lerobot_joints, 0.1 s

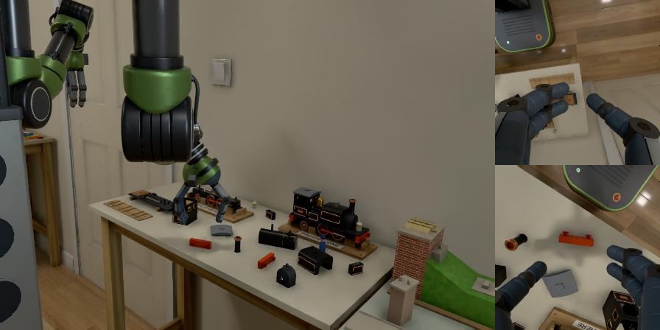R joints -48 -2 90 -39 -96 -80, 367 -10 76, 0 0 -100, -59 81 0, 70, tips 0 -45 143, 12 42 148, -12 42 148. L joints 38 -11 142 -24 -97 -152, 293 440 322, 0 0 -100, 24 97 0, 20, tips 0 19 146, 12 -18 147, -12 -18 147. Torso joints 764. Base. Camera -269 -682 452, 74 62 -25, 65 -76 4
{"right_j1.pos": -47.6, "right_j2.pos": -2.4, "right_j3.pos": 90.4, "right_j4.pos": -39.4, "right_j5.pos": -95.8, "right_j6.pos": -79.6, "right_grip.pos": 55, "right_thumb_x.pos": 0.0, "right_thumb_y.pos": -44.6, "right_thumb_z.pos": 143.3, "right_index_x.pos": 11.5, "right_index_y.pos": 42.1, "right_index_z.pos": 147.6, "right_middle_x.pos": -11.5, "right_middle_y.pos": 42.3, "right_middle_z.pos": 147.8, "left_j1.pos": 37.6, "left_j2.pos": -11.4, "left_j3.pos": 142.3, "left_j4.pos": -23.6, "left_j5.pos": -97.1, "left_j6.pos": -151.6, "left_grip.pos": 16, "left_thumb_x.pos": 0.0, "left_thumb_y.pos": 19.2, "left_thumb_z.pos": 145.8, "left_index_x.pos": 11.5, "left_index_y.pos": -18.0, "left_index_z.pos": 146.7, "left_middle_x.pos": -11.5, "left_middle_y.pos": -17.8, "left_middle_z.pos": 146.6, "t1.pos": 763.8, "forward.pos": 0.0, "left.pos": 0.0, "turn_left.pos": 0.0}

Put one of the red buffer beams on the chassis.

{"right_j1.pos": -47.9, "right_j2.pos": -3.8, "right_j3.pos": 87.6, "right_j4.pos": -38.6, "right_j5.pos": -94.9, "right_j6.pos": -74.0, "right_grip.pos": 54, "right_thumb_x.pos": 0.0, "right_thumb_y.pos": -42.9, "right_thumb_z.pos": 144.1, "right_index_x.pos": 11.5, "right_index_y.pos": 42.5, "right_index_z.pos": 147.6, "right_middle_x.pos": -11.5, "right_middle_y.pos": 42.7, "right_middle_z.pos": 147.7, "left_j1.pos": 37.7, "left_j2.pos": -11.4, "left_j3.pos": 142.3, "left_j4.pos": -23.6, "left_j5.pos": -97.1, "left_j6.pos": -151.6, "left_grip.pos": 16, "left_thumb_x.pos": 0.0, "left_thumb_y.pos": 19.5, "left_thumb_z.pos": 145.9, "left_index_x.pos": 11.5, "left_index_y.pos": -18.0, "left_index_z.pos": 147.0, "left_middle_x.pos": -11.5, "left_middle_y.pos": -18.3, "left_middle_z.pos": 147.0, "t1.pos": 763.9, "forward.pos": 0.0, "left.pos": 0.0, "turn_left.pos": 0.0}
